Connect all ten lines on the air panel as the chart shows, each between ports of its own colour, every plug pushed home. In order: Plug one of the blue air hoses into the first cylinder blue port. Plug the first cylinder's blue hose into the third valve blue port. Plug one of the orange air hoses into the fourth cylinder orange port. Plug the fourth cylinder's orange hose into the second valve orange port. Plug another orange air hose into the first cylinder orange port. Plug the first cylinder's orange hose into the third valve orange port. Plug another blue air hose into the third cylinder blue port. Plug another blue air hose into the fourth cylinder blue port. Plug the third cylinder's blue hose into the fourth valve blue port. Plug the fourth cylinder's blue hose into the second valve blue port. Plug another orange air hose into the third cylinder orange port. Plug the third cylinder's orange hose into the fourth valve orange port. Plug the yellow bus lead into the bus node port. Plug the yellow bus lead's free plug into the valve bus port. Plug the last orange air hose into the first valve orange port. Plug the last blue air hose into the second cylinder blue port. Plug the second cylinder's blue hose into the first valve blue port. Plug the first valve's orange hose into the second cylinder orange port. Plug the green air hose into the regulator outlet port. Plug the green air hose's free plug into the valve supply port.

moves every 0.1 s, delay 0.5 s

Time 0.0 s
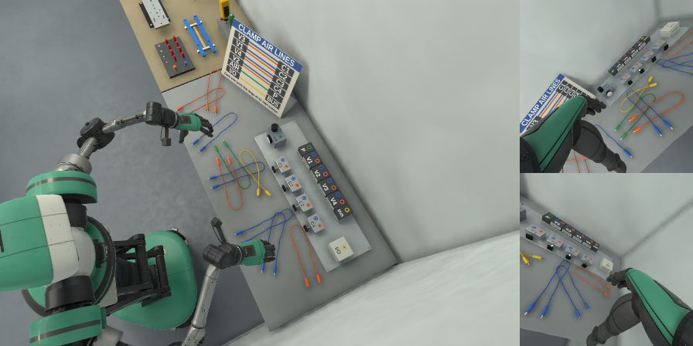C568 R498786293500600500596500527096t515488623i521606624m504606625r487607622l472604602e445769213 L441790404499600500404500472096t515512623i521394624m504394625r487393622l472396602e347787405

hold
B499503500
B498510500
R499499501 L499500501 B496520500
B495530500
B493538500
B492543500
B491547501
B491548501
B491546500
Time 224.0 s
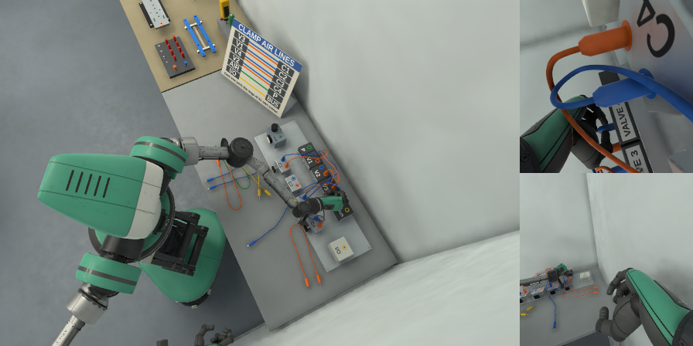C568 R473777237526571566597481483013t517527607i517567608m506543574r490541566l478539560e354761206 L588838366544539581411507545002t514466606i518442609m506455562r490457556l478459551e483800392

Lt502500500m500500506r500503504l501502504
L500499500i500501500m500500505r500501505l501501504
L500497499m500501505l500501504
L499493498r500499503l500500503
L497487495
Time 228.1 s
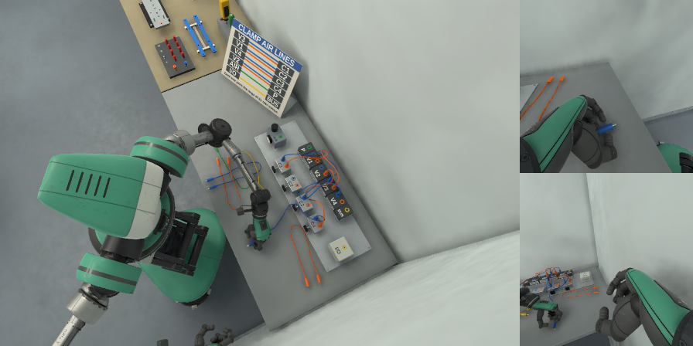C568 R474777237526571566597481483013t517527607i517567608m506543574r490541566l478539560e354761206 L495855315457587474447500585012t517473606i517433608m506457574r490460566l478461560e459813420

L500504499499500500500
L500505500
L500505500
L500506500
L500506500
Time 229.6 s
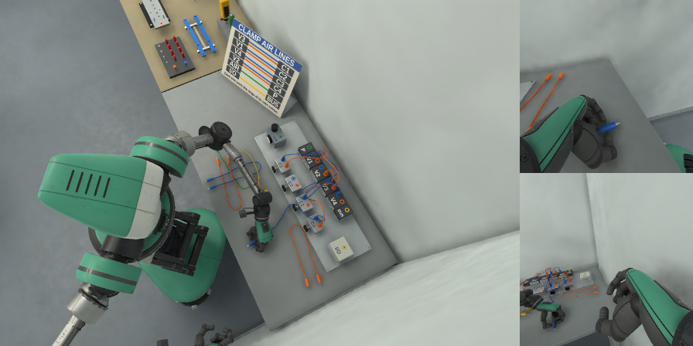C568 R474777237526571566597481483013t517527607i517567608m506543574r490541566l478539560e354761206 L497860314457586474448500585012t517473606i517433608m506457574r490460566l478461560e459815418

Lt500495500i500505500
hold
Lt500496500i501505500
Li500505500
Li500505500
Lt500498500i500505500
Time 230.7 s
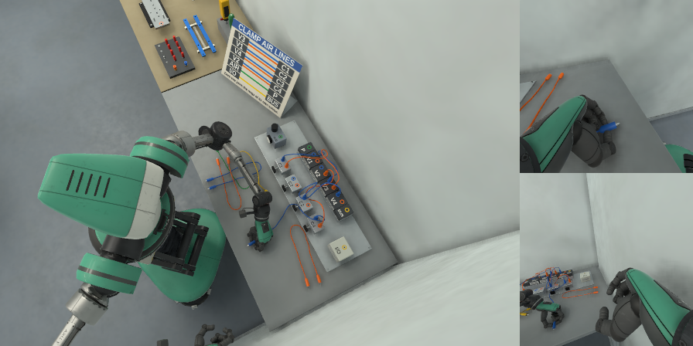C568 R474777237526571566597481483013t517527607i517567608m506543574r490541566l478539560e354761206 L497860314457586473448500585003t517467606i518442608m506457574r490460566l478461560e459815418

Lt502481488i504519487m500500497r500500497l501500497
Lt502484491i503516490m500500497l500500498
L500502501t502482489i504518488m500500497r500500497l500500498
Lt502480488i504520487m500500497r500500497l500500498
Lt502479487i504521486m500500497l500499498
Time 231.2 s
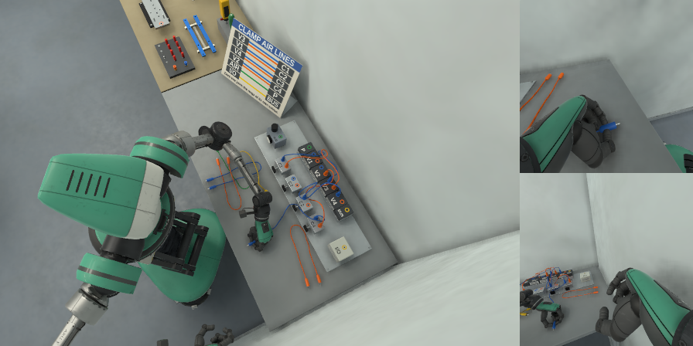C568 R474777237526571566597481483013t517527607i517567608m506543574r490541566l478539560e354761206 L497860314457586473448500585000t518465606i519443607m506457571r490460563l479461557e459815418

Lm500500497r499499498l500499498
Lm500499498
L500500500m500499498l500499499
L500498500r500499499l500499499
L500496500
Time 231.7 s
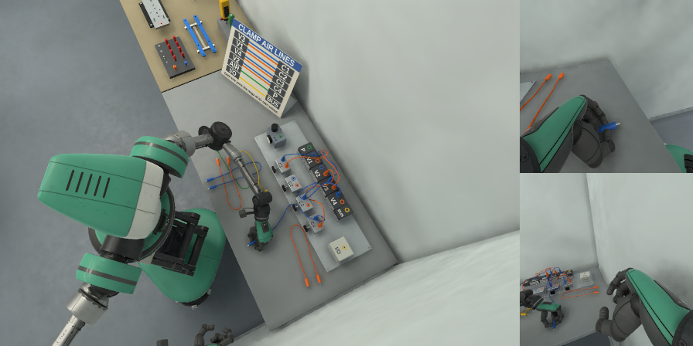C568 R473777237526571566597481483013t517527607i517567608m506543574r490541566l478539560e354761206 L497860314457586473448500585000t518465606i519443608m507457566r491460559l479460553e459815418

L501489502501500499500t503482488i504518487m500499499r500499499l500499499
L502480504502501498500t502486492i503515491m500499498r500499498l500499499
L507469509504503494500t501490495i502511494
L513462515506505489500t501488493i502512492r500498499
L520458523508506484500t502486492i503514491m500500501
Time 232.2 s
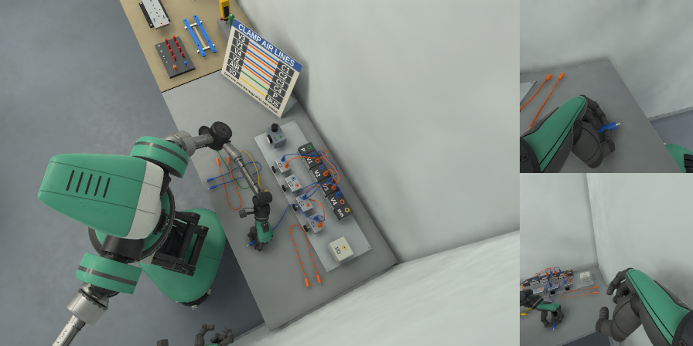C568 R474777237526571566597481483013t517527607i517567608m506543574r490541566l478539560e354761205 L497859314457587474448500585000t518465606i519444608m507456563r490459557l478459552e459815418

L525458529510508480500t502483490i502517489
L530464536511509478500t503481488i500518487r500500501
L534473540510510477500t504479487i503520486
L536481543509510477500
L537484544509509476500t503483490i503516489r499500499
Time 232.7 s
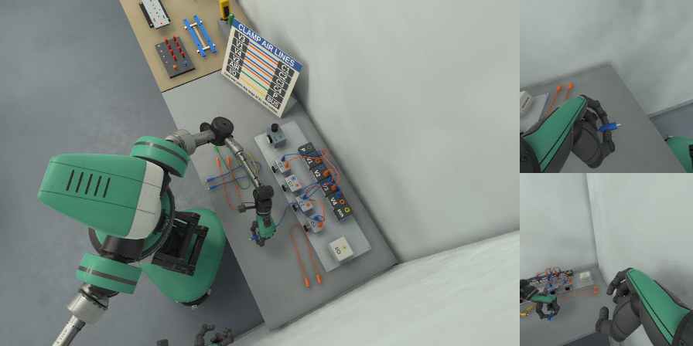C568 R474777237526571566597481483013t517527607i517567608m506543574r490541566l478539560e354761206 L501846319467593481452500588001t517465607i522444609m507455561r490457555l478457550e462809420

L536479542508509475500t502488493i502512492m500500499l500500499
L533471540507509475500t502490494i502510494
L532467540506509475500l500501500
L532468540506509475500m500500501
L535476543505509475500
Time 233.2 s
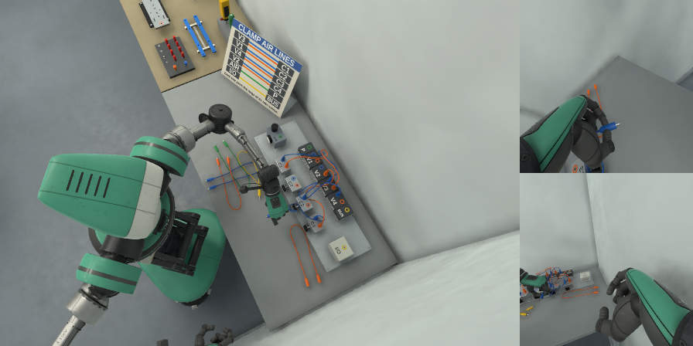C568 R474777237526571566597481483013t517527607i517567608m506543574r490541566l478539560e354761205 L519830340505600501467501594001t517465606i519444608m507455562r490457556l478457550e462797428

L538486546503509475500
L540495548502510475500t503487493i499512492r500500501l501500501
L541501549502510474500
L539510546501509475500t503488494i500511494
L536516542500507477500i501510494
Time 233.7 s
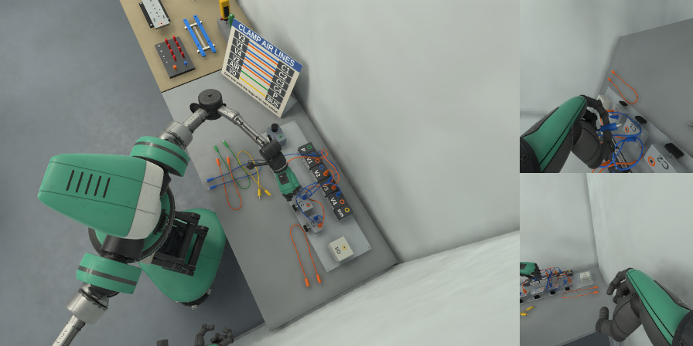C568 R474777237526571566597481483013t517527607i517567608m506543574r490541566l478539560e354761205 L539815362549587508483500599001t517466606i522444608m507455562r489457555l477458550e455786438

L531523534500506480500t502487493i500512492e501531494
L527528525500505484500t502488493i498511492e505546487
L521530515500503490500t502487493
L516525506501501495500
L511517500t502486492i503512492
